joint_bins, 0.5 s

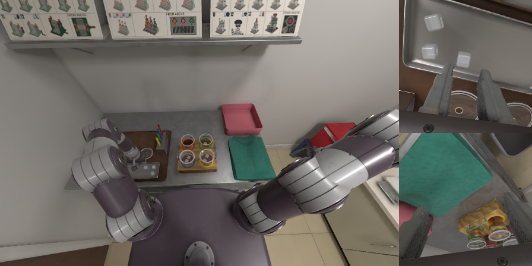R joints 66 22 25 97 23 51 -141, 262 -471 307, 19 31 -93, -85 53 1, 94. L joints 29 42 51 71 0 16 -25, 387 367 88, 0 0 -100, -7 100 0, 32. Torso joints 903. Base. Camera 15 -4 929, 59 -2 -81, -4 -100 0

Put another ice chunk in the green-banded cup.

128 128 128 128 128 128 128 255 129 141 131 121 131 118 115 88 128 128 128 128
